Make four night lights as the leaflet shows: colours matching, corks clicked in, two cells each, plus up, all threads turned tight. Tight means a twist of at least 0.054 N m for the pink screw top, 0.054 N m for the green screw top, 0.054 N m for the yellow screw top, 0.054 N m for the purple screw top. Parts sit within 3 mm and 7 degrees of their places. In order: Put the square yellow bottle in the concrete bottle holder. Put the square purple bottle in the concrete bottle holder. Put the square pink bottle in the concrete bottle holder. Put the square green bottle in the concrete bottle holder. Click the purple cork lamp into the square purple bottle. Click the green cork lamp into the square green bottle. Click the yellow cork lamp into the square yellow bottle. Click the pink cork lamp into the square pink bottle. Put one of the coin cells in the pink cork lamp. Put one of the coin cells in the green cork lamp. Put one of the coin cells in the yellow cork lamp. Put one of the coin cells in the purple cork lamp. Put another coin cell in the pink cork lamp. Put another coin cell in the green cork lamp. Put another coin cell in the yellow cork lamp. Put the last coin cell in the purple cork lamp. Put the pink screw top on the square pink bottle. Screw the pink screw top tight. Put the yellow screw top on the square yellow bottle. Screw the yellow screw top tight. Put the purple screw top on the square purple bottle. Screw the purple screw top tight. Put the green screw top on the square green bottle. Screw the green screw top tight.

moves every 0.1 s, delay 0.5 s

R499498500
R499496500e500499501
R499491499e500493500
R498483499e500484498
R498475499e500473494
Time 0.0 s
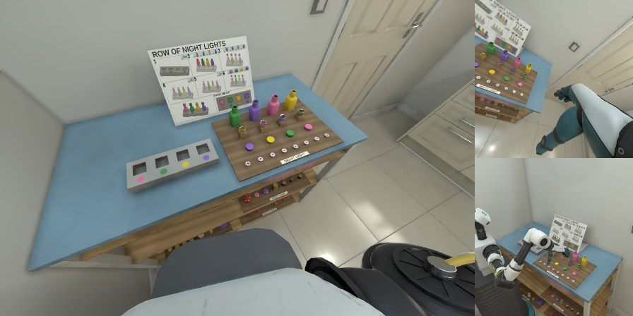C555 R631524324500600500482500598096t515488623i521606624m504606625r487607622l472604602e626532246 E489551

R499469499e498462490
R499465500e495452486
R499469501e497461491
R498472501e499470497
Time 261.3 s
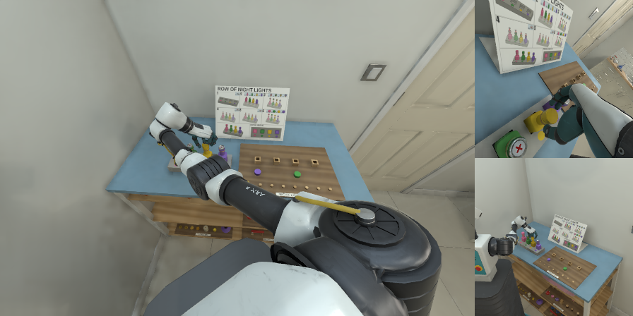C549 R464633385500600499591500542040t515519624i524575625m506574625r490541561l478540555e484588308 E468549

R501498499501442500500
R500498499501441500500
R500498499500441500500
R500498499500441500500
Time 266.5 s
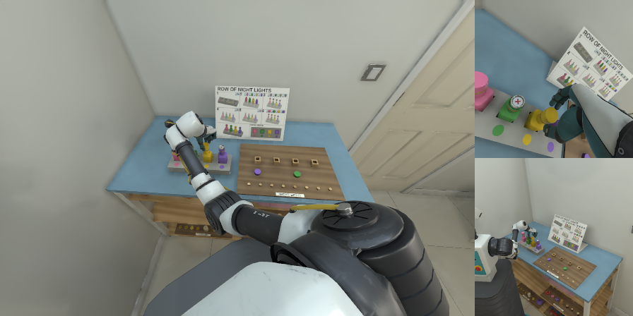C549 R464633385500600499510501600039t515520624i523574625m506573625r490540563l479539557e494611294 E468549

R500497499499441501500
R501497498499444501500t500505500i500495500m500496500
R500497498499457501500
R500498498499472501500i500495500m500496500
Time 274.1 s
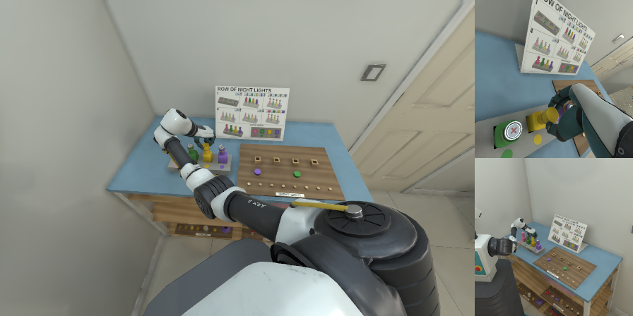C549 R464634386499600501578500562025t512527624i524567625m506566625r490543556l478542551e487601301 E468549

hold
R500502498499510499500
R500502499499523499500
R500502499499530500500
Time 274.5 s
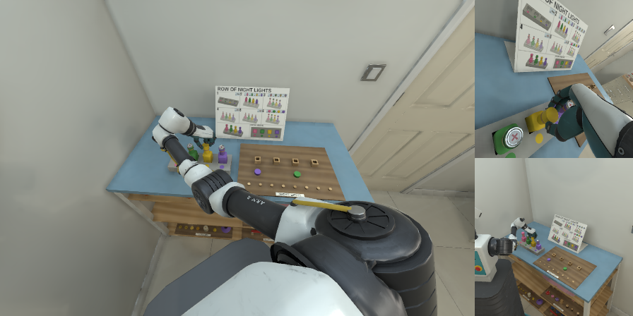C549 R464634385499600501582500558025t513526624i524567625m506566625r489543556l478542551e486597303 E468549

R500501499499527500500t507519495i498491498
R501501498499520500500
hold
R502502497499504500500
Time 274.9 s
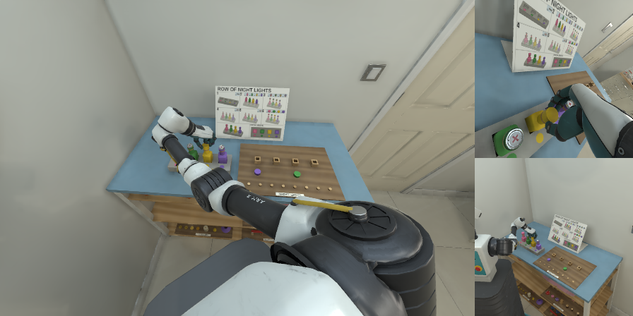C549 R464634385500600501586500551025t513526624i524567625m506566625r489543556l478542551e486596304 E468549

hold
hold
R501501498
R501501498499499499500
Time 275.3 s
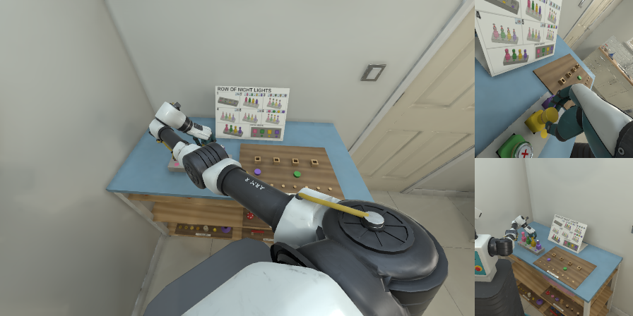C549 R464634386500600501598500521025t513526624i524567625m506566625r489543556l478542551e483580312 E468549

R501499498499495499500
R501498498499491500500t505513497i499493498m500495498
R501498498499492500500t501504499i500498499m500498499
R501498498500495500500t499499500i500501500m500501500
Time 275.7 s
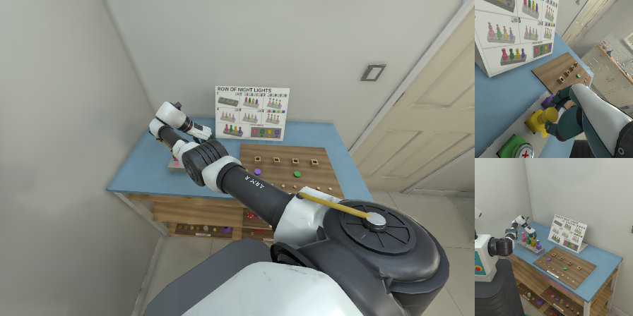C549 R464634386499600501598500520025t514526624i524567625m506566624r489543556l478542551e483578313 E468549

Rt499497500i500503500m500504500
R500499497t499495500i500506500m500506500
Rt500494500i500507500m500507500r500500503l500500503
Ri499504500r500500504l501498505
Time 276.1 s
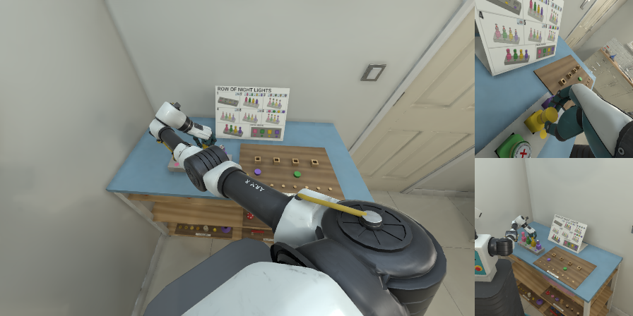C549 R464633385500600500596500527026t515526624i524567626m506566624r489543556l478542551e483582311 E468549

Rt501498500m500502501r501496505l500499503
Rr500498505l501498505
Rm500501500r500500503
R500496499500498500500r500501503
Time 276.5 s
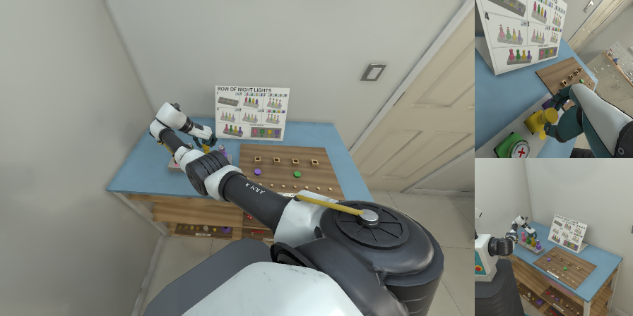C549 R464634385500600500595500530035t514522624i524572625m506571625r489543556l478542551e484585310 E468549

R500493499500496500500r500500502l500500502
R500487498500491500500
R500481498500486500500r500499501
R501477497500482500500
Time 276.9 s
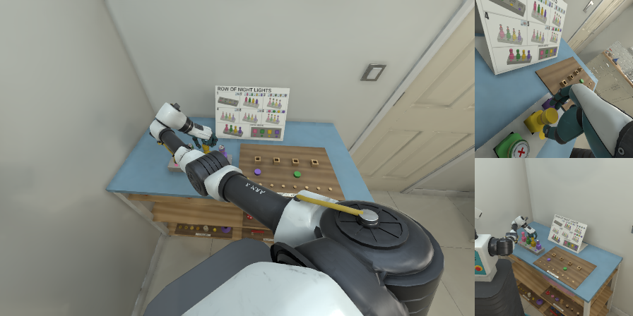C549 R464634385500600500596500530041t515519624i523575626m506575625r490540563l478539557e484586309 E468549

R502476498500480499500r500500501l501500500
R502478497500479499500
R503479498500479500500
R505482497500479500500
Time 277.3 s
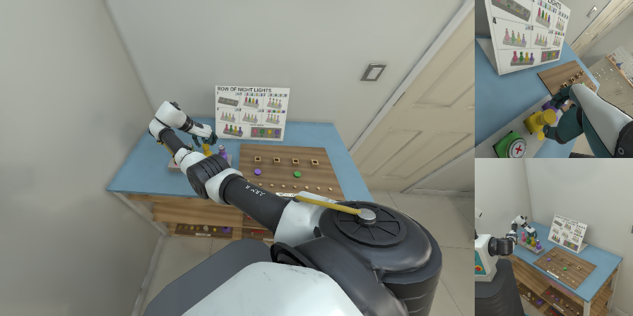C549 R464631385500600500593500537042t515519624i523575626m506576625r490541565l478539560e484588308 E468549

R507485497501479500500
R511488495501479500500
R516489494500479500500
R528499491500481500500
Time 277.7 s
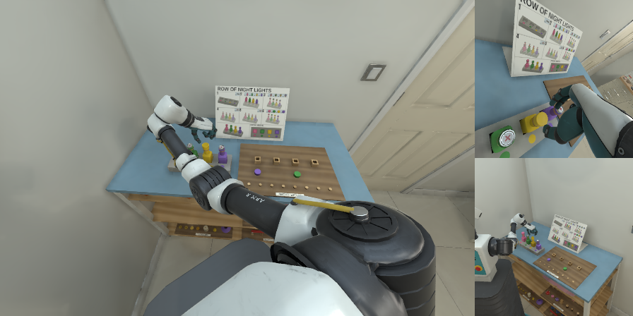C549 R465622385500600500579500561042t515519624i523575626m506576625r490540566l479539560e485595304 E468549

R540512489500483500500
R549525486500486500500
R551530486500488500500
R549533486500489499500
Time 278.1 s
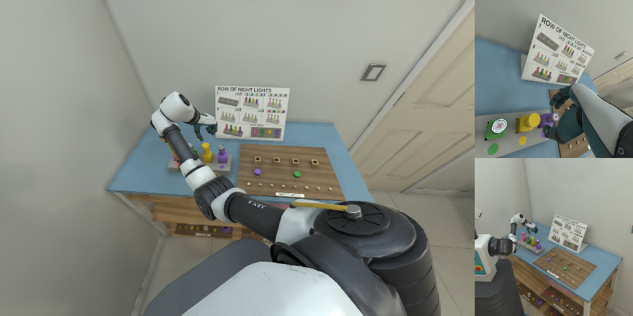C549 R468617384500600500559500581042t515519624i523575626m506576625r490540566l479539560e488601300 E468549

R548533486500489499500
R548534486500489500500
R548533486500489500500
R547534486500490500500
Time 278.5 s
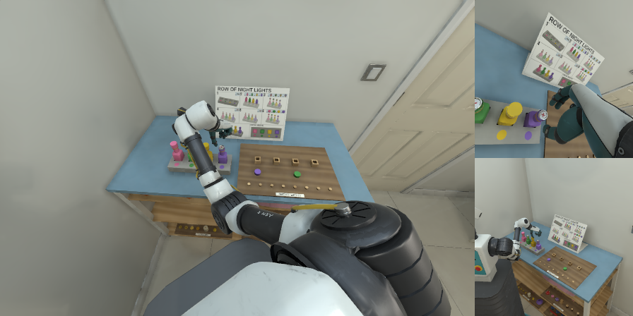C549 R484623380500600500540500592042t515519624i523575626m506576625r490540566l479539560e498614295 E468549

R547533486500492500500
R545534487500492500500
R543534488500491500500
R532529491500492500500
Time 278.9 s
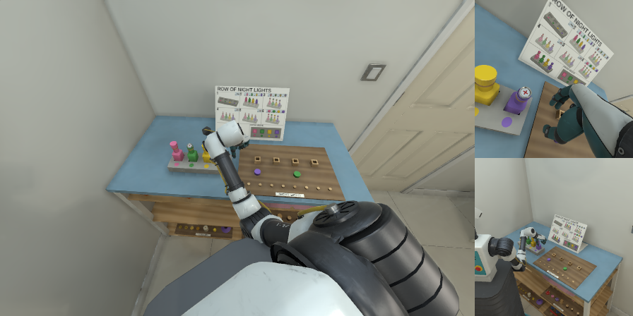C549 R503637375500600500525500597042t515519624i523575626m506576625r490540566l479539560e519627288 E468549

R518522494500494500500
R505513498
R500506499
hold
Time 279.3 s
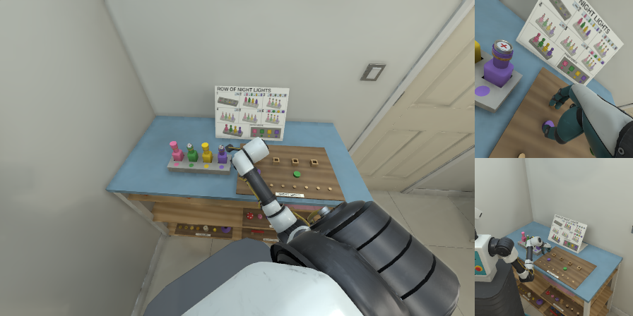C549 R521651371500600500513500599042t515519624i523575626m506576625r490540566l479539560e547631280 E468549

hold
hold
hold
R499498500
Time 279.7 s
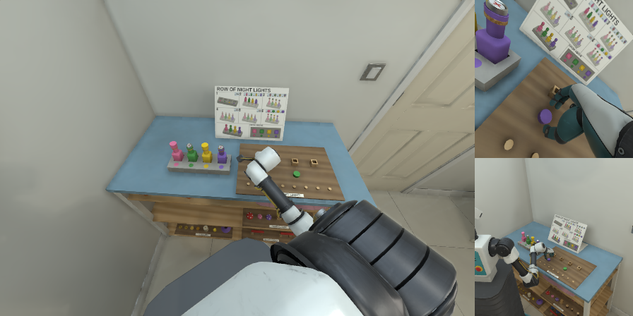C549 R528659369500600500506500600042t515519624i523575626m506576625r490540566l479539560e563629275 E468549

R498498501
hold
R498499500
hold
hold
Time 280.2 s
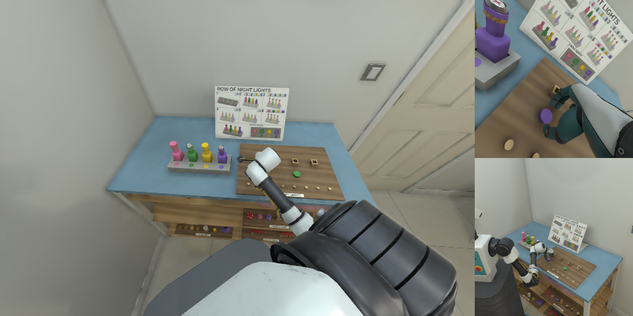C549 R528659369500600500506500600042t515519624i523575626m506576625r490540566l479539560e563629275 E468549

R499500500
R499503500
R499507499
R499510499
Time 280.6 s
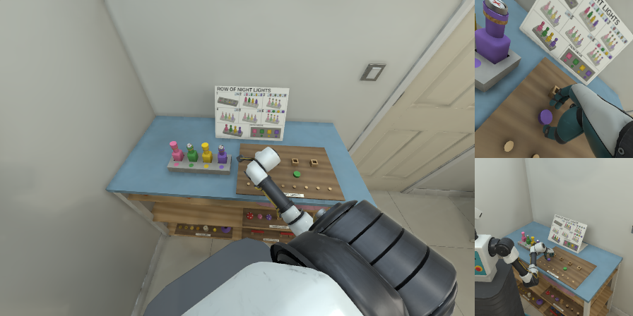C549 R528659369500600500506500600042t515519624i523575626m506576625r490540566l479539560e563629275 E468549

R499511499t500505500i500494500m500495500
R499507499t500511500i500488500m500489500
R499503499t500511500i500492500m500489500
Rt500503500i500494500m500496500
Rt500503499i500496499
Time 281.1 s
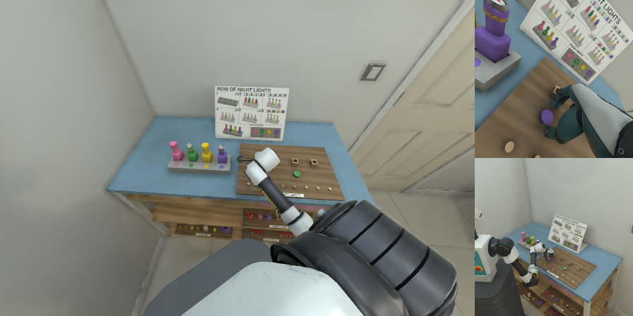C549 R528661369500600500506500600042t515519624i523575626m506576625r490540566l479539560e562629275 E468549

Rt501511497i499492498m500496498r500500498l500500498
Rt502519495i499490497m500493497r500500497
Rt502521494i498489497m500492497l501500497
Ri498488496m500492497r500500497
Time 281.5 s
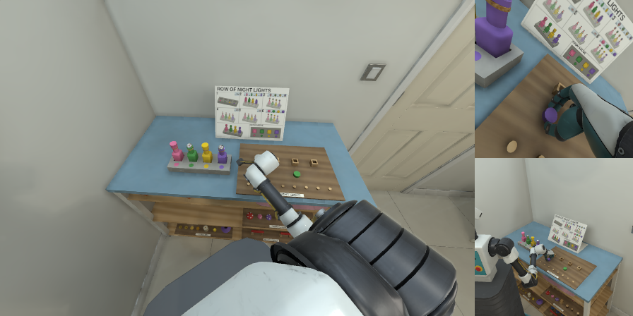C549 R528664369500600500506500600028t515525625i524568626m506567625r490540566l479539560e561630274 E468549

Rt502517496i498490497m500493498r500500497l501501497
R499496500t502514497i499491498m500495499
R498490500r500500497l500500498
R493479502501498500500l500500498
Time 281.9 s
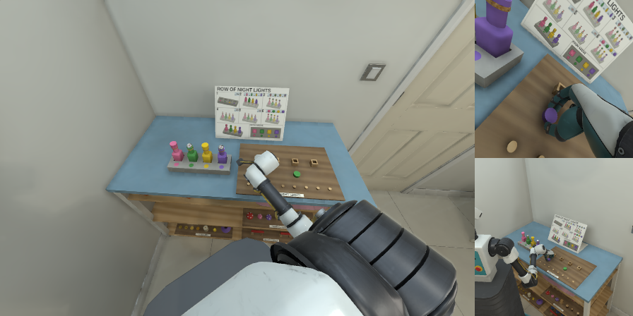C549 R528664369500600500506500600027t515525624i524566626m506567625r490540564l479539558e561630274 E468549

R484468505501494500500r500501497l500500498
R474461508500490500500
R465460511500488500500t503514497r500501498l500501498
R460460513500488500500
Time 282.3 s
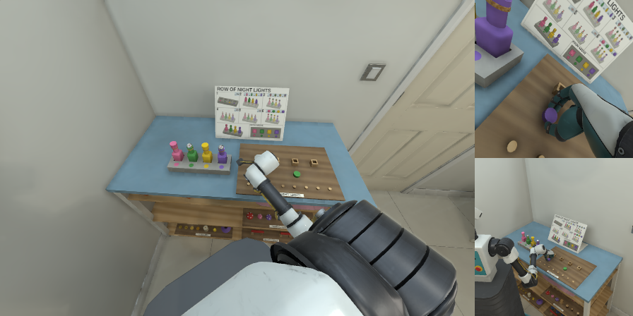C549 R528664369500600500506500600026t515525624i524567626m506566625r490540561l479540555e562630274 E468549

R458461514500487500500
R458462514500486500500r499501499l500501499
R458462513500486500500
R458462513500486500500
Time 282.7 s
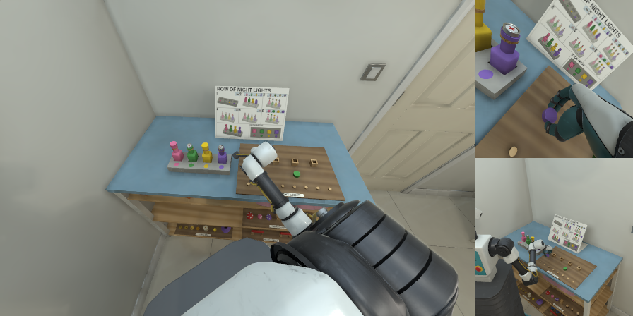C549 R521652371500600500498500600026t515525624i524567626m506566625r490541558l479540553e558630278 E468549

R458462513500487500500
R460467512500487500500
R462475511500487501500
R471488508500489501500
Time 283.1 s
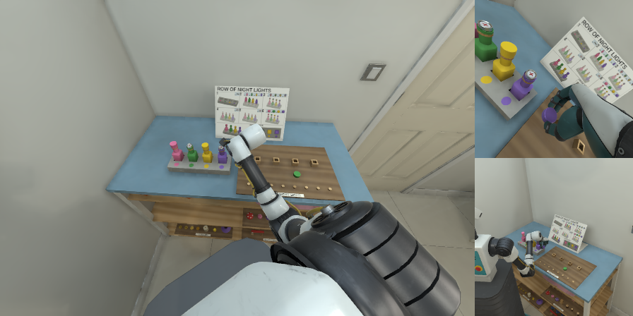C549 R507639376500600500482500598026t516525624i524567626m506566625r490541557l478541551e541629288 E468549

R484501504
R494508500
hold
hold
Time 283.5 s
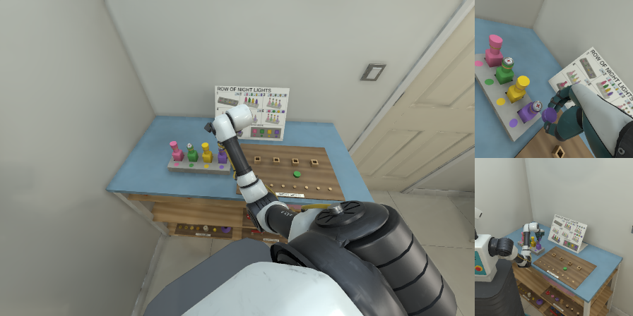C549 R489624382500600500462500593026t516525624i524567626m506566625r490542556l478542551e524622299 E468549

R500498499
Rt500514496r500501500
hold
hold
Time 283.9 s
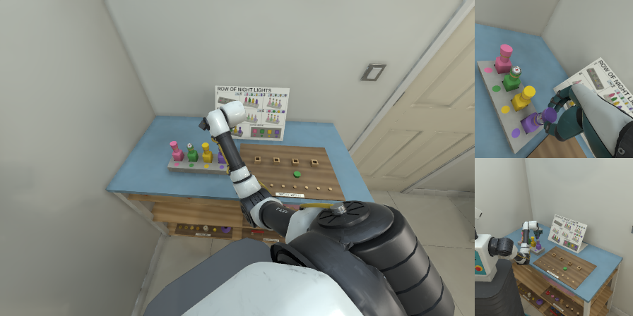C549 R483625384500600500455500590026t516525624i524567626m506566625r490542556l478542551e518620301 E468549

hold
hold
R500498497
hold
R500498498
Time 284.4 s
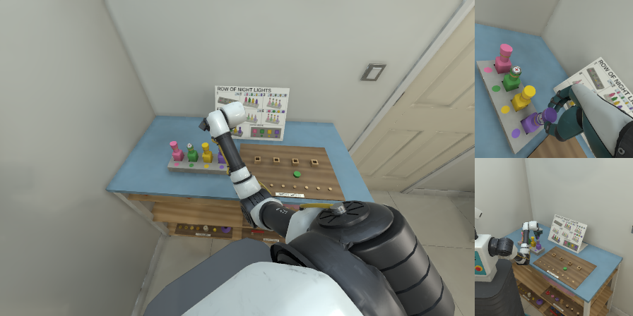C549 R483625384499600500456500590026t515525624i524567626m506566625r490543556l478542551e518620301 E468549

Rt502514497m500495498
hold
hold
R499503499500500499500
R499509499
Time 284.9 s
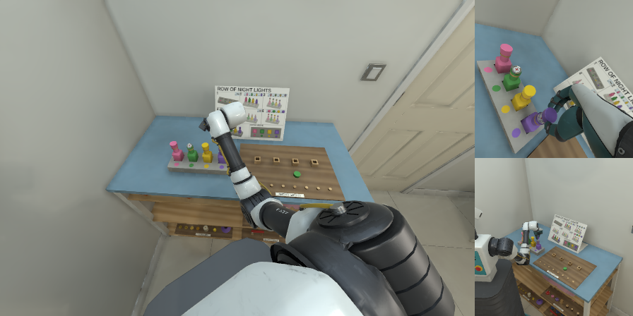C549 R484625384499600500456500590026t515525624i524567626m506566625r490543556l478542551e518620300 E468549

R499513498
R500513498
R500511499
R500508499
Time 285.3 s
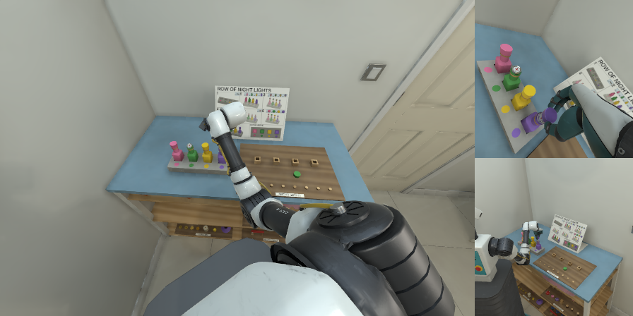C549 R484625384499600500456500590026t515525624i524567626m506566625r490543556l478542551e519620301 E468549

hold
R499501498
hold
hold
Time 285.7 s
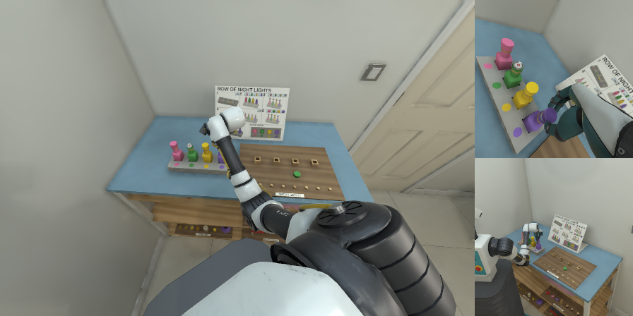C549 R484630384500600500456501590026t515525624i524567626m506566625r490543556l478542551e519621299 E468549

Rt503516496i498490497m500495498
R500499499500503500500t503519495i498488496m500493497
R500499499500510500500t503521494m500492497
R500499498500523500500
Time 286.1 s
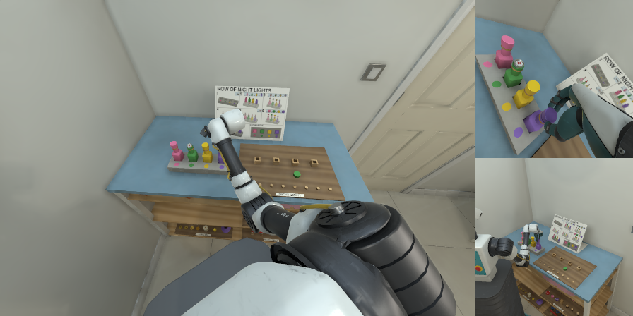C549 R483632384500600500456500590026t515525624i524567626m506566625r490543556l478542551e520622298 E468549

R499499498500537500500m499493498
R499499498500548500500
R499499498500552499500
R499499498500554499500
R499499499500554499500
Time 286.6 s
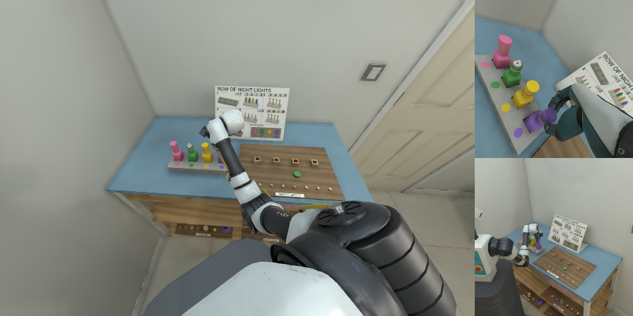C549 R483632384500600500460500592026t516525624i524566626m507566624r490543556l478542551e518622297 E468549

R499499499500554499500
R499499499500553499500
R499499499500546499500t501510498i499494499m500497499
R500499499500534499500t501500500i500500501m500499500
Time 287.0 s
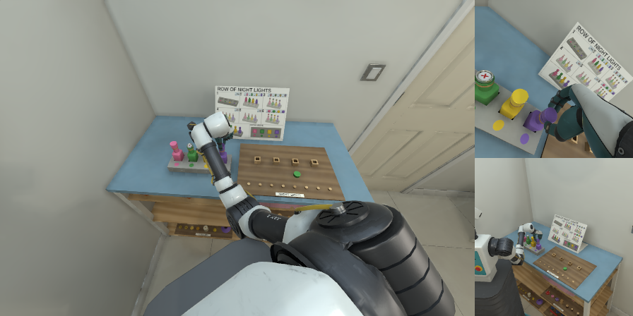C549 R484632384499600499516501599026t516525624i524566626m506565625r490543556l478542551e507620294 E468549

R500499499500520499500t500498500i500502500m500502500
R500499498500509500500t500496500i500504500m500504500
R500499498500499500500t500495500i500507499m500507500r500499502l500499501
R500497499500490500500m500506500r500498504l501497503
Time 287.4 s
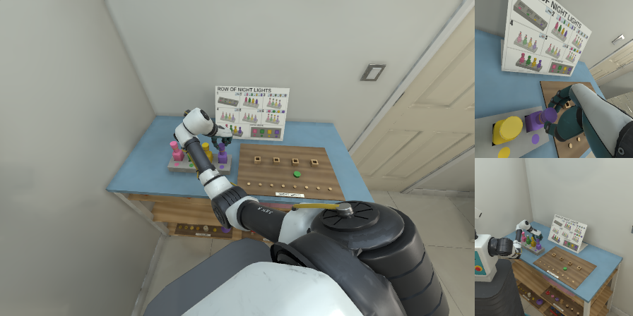C549 R483632384499600500577501564026t516525624i524566626m506565625r490543556l478542551e497610300 E468549

R499497499500476500500t500498500r500499503l500499504
R499498499500458501500t500501500i500501500r500499506l500499503
R500499498500445501500t500501500l500501504
R501498498501440500500m501500500r500499505l501499504
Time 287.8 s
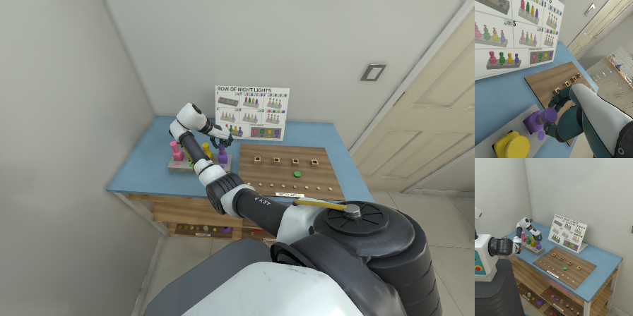C549 R484632384501600500593500536030t515523624i524568626m506567625r490543556l478542551e494604305 E468549

R501498498501440500500r500500502l501499504
R500498499501439500500r500500502
R500498499501438500500
R500498500501439500500
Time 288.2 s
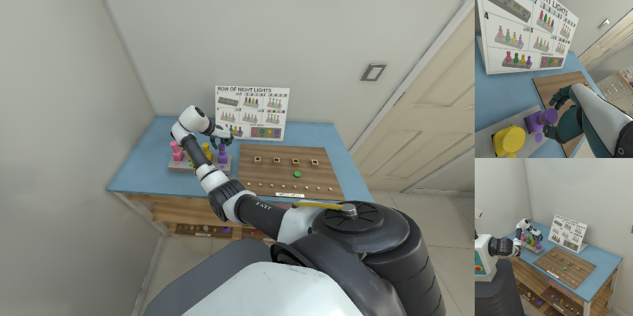C549 R483632384500600499579501561040t515519624i524574625m506574625r490541560l478540555e497609300 E468549

R500498499500439500500
R499498499499439500500
R499498498499439501500
R500498499499440501500
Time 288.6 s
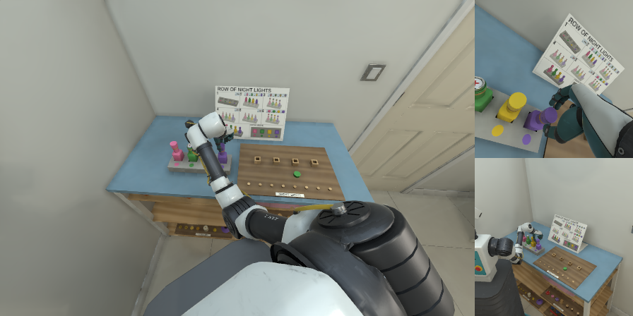C549 R484632384500600499511501599039t515520624i524574625m507574625r490540565l479539559e507620294 E468549

R500498499499439501500
R500497499499439501500
R500497499499448501500t500505500i499495500m500496500
R500497499499463501500
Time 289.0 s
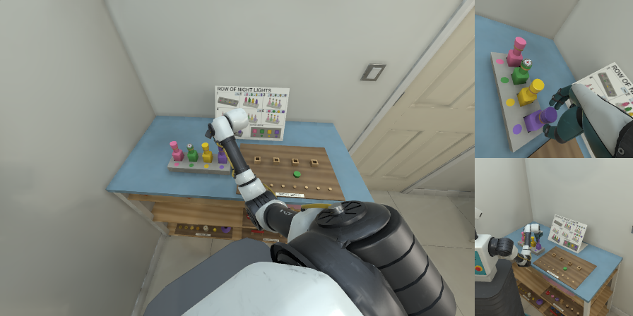C549 R483632384501600500434501575039t515520624i524574625m507574625r490540566l479539559e525621301 E468549

R500498498499479500500i500495500m500496500
Rt499504500i500495500m500496500
R501497498500498500500i500495500m500496500
Ri500498500m500499500
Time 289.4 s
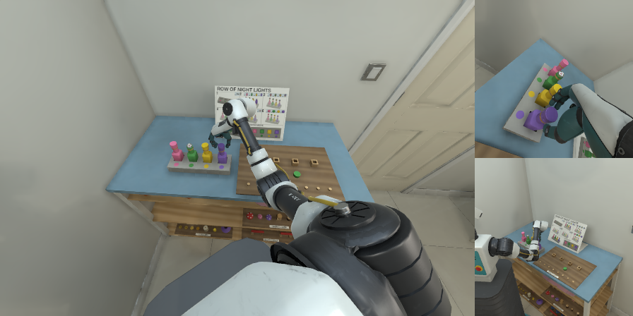C549 R483633384501600501401501514039t515520624i524574625m507574625r490540566l479539559e531611315 E468549

R500498499t501511497i499496498m499497498r500500498l500501498
Rt502519494i499492497m499494497r500500497l501500497
R499498499500502500500t502520494i499491497m499492497l501500497
R499498498500508500500i499489498m500491498r500500497l501501497
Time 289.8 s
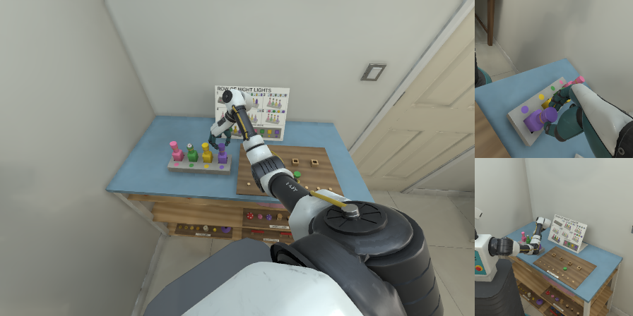C550 R483632384500600500405500469030t516524624i524570626m507569625r490540566l479539559e527603321 E468549

R500498498500519500500i498488497r500500497l501501498
R500498498500537500500l500500498
R500498498500552500500m500492497r500500497l500500498
R500498497501559500500
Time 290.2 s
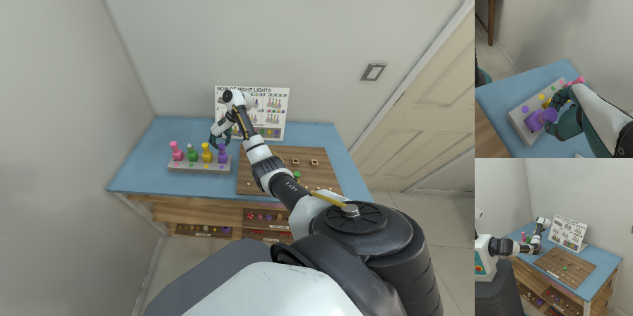C550 R483632384500600500405500469027t515526624i524569625m506568624r490540564l479539558e527603321 E468549

R499498497501561500500r500501497l500501498
R499498498500561500500
R498498499500560499500
R499499499500560499500r500501498l500501499
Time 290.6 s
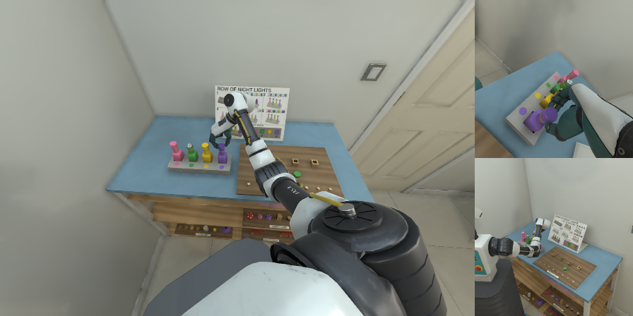C550 R483632384500600500401500485026t515527624i524568625m506567625r490540561l479540555e531608317 E468549

R499499498500561499500
R499499498500561499500
R498498498500561498500t503518495r499502499
R498498499500561498500
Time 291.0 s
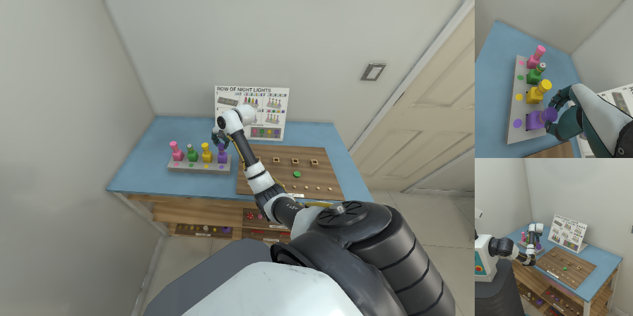C549 R483632384499600500426500567026t515527624i524568625m506567625r490541558l479541552e528620303 E468549

R499498499500561498500
R499498499500561499500
R499498499499557499500t501512497i499493498m500495498
R499498499499543499500t500503500i500498500m500499500
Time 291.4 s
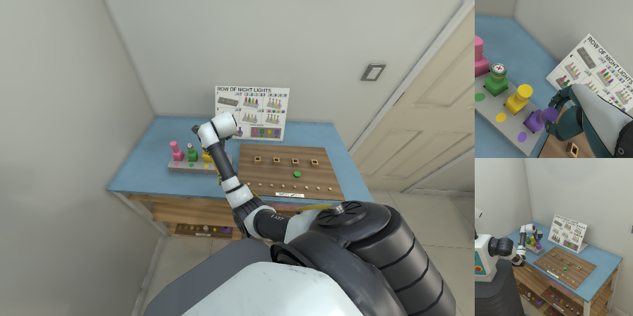C549 R484633384499600500498500600026t515527624i524568625m506567625r490542556l478541551e511621294 E468549

R500498498499525499500t500499500i500502500m500502500
R500498498500511499500t500497500i500504500m500504500
R500498498500502500500t501496500i500505500m500505500
R500498498500493500500
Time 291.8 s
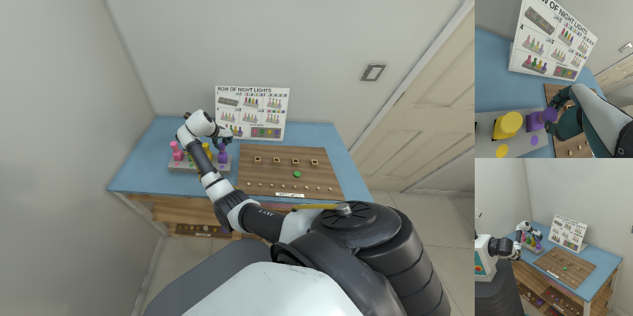C549 R484633384499600500571500571026t515527624i524568625m506567625r489543556l478542551e498612298 E468549

R499498498500481500500
R499499498500463500500
R500499498500448500500r500498502l500499502
R501499498500441500500t499499500r500499503l501497503
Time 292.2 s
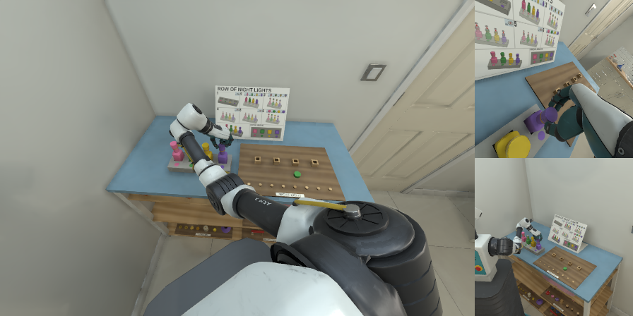C549 R483633384500600500594500535030t515524624i524570625m506569625r489543556l478542551e495604304 E468549

R501498498500439500500r500498507l501498505
R500498499501439500500m500501500r500500505
R500498499501439500500t500499500r500500502
R500498499501439500500r500500502l500500502
